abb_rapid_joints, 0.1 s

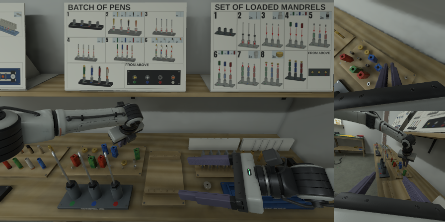R joints 114 52 -143 121 -130 -20 30, 422 -35 1000, 23 91 -34, 97 -24 0, 100. L joints 89 23 -107 69 63 -77 101, 653 249 888, 37 38 -85, 73 -69 0, 11. Torso joints 375. Base. Head 4 31. Camera 160 6 1368, 85 6 -52, 7 -100 0
T_ROB_R: MoveAbsJ [114.1,52.1,-143.3,121.4,-130.5,-19.5,30.2], vmax, fine, tool0;
T_ROB_R: g_MoveTo 99.7;
T_ROB_L: MoveAbsJ [89.3,22.7,-107.1,69.4,62.6,-77.3,101.1], vmax, fine, tool0;
T_ROB_L: g_MoveTo 10.7;
Set_torso [375.1];
Set_base [0.0,0.0,0.0];
Set_head [4.1,31.0];

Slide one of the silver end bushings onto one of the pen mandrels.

T_ROB_R: MoveAbsJ [114.3,52.1,-143.3,121.5,-130.5,-19.4,30.3], vmax, fine, tool0;
T_ROB_L: MoveAbsJ [95.1,28.5,-107.2,81.4,64.1,-79.3,99.6], vmax, fine, tool0;
T_ROB_L: g_MoveTo 0.0;
